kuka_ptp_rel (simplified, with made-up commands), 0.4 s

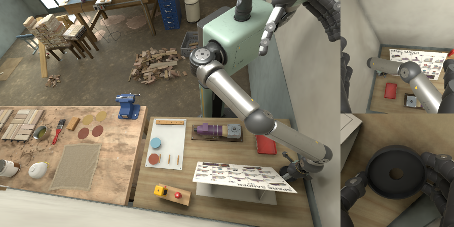R joints 85 6 -125 51 -58 17 54, 642 -120 26, 0 -1 -100, 3 100 -1, 75, tips 0 -48 145, 23 39 147, 0 45 146, -23 38 147. L joints 163 -1 -82 80 -78 25 -120, 389 -187 774, 69 -39 -61, -58 -80 -15, 126, tips 0 76 145, 23 -74 147, 0 -74 147, -23 -74 147. Torso joints 860. Base. Camera 542 -572 1087, -51 11 -85, 53 82 -21

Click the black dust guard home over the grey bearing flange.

R: PTP_REL {A1 7.96, A2 4.33, A3 3.50, A4 22.86, A5 -2.48, A6 -6.23, A7 2.78}
R: GRIP(60.7)
L: PTP_REL {A1 -0.06, A2 0.11, A3 0.02, A4 0.13, A5 0.00, A6 -0.05, A7 0.03}
